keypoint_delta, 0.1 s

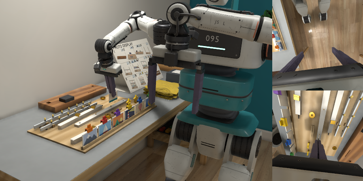R -100 484 1400, 15 96 25, -86 0 52, 2. L 118 312 826, 0 100 0, 85 0 -53, 128. Base. Camera 574, 1 31 95, 100 -3 0

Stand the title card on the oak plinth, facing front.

R475496540495500504503500499 L500500500 B500500500
